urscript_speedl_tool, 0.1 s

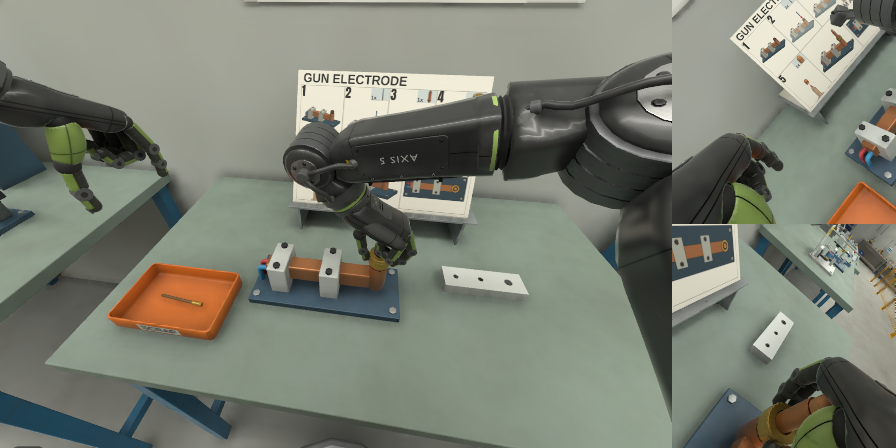R 79 341 301, 0 100 0, 100 0 -9, 31, tips 16 25 124, 24 71 125, 6 71 125, -10 43 56, -22 42 51. L -284 188 296, 0 100 0, -44 0 -90, 54, tips 15 1 124, 15 -94 126, 6 -43 74, -10 -41 66, -22 -39 59. Base. Head 9 41. Camera 1309, 0 66 75, 100 0 0

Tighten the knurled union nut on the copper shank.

speedl(in_tool([0.008, -0.005, 0.001, -0.01, -0.04, 2.06]), a=5) # right
rq_move(211) # right
set_thumb([-0.008, -0.008, 0.010]) # right
set_index([-0.005, 0.015, 0.002]) # right
set_middle([0.000, 0.000, 0.000]) # right
set_ring([0.000, 0.000, 0.000]) # right
set_little([0.000, 0.000, 0.000]) # right
speedl(in_tool([0.003, -0.004, 0.000, 0.00, 0.00, 0.00]), a=5) # left
rq_move(111) # left
set_thumb([0.000, 0.000, 0.000]) # left
set_index([0.000, 0.000, 0.000]) # left
set_middle([0.000, 0.000, 0.000]) # left
set_ring([0.000, 0.000, 0.000]) # left
set_little([0.000, 0.000, 0.000]) # left
set_base([0.000, 0.000, 0.00])
set_head([0.00, 0.00])
